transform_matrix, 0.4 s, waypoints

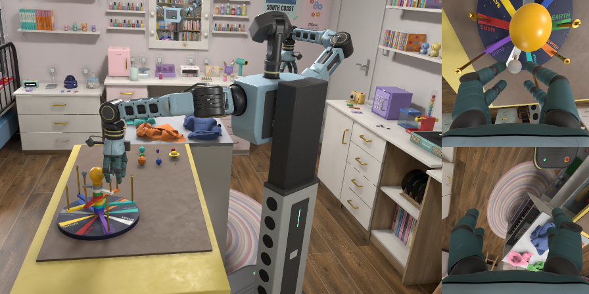R 354 -442 371, 0 0 -100, 0 100 0, 112, tips 19 -66 131, 19 66 131, -19 66 131, -19 -66 131. L 121 631 180, -2 3 -100, 76 -65 -4, 28, tips 19 22 131, 19 -22 131, -19 -23 131, -19 23 131. Base. Camera -1008 1180 766, 70 -62 -36, -65 -76 5
right matrix: -1.000 0.000 0.002 0.354 0.000 1.000 -0.002 -0.442 -0.002 -0.002 -1.000 0.371; gripper: 0.112; thumb: 0.019 -0.066 0.131; index: 0.019 0.066 0.131; middle: -0.019 0.066 0.131; ring: -0.019 -0.066 0.131
left matrix: 0.655 0.755 -0.023 0.121 0.756 -0.654 0.028 0.631 0.006 -0.036 -0.999 0.180; gripper: 0.028; thumb: 0.019 0.022 0.131; index: 0.019 -0.022 0.131; middle: -0.019 -0.023 0.131; ring: -0.019 0.023 0.131
base: 0.000 0.000 0.000

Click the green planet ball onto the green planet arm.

right matrix: -1.000 0.000 0.003 0.354 0.000 1.000 -0.003 -0.442 -0.003 -0.003 -1.000 0.371
left matrix: 0.655 0.755 -0.023 0.122 0.756 -0.654 0.028 0.631 0.006 -0.036 -0.999 0.207; gripper: 0.027; middle: -0.019 -0.023 0.132
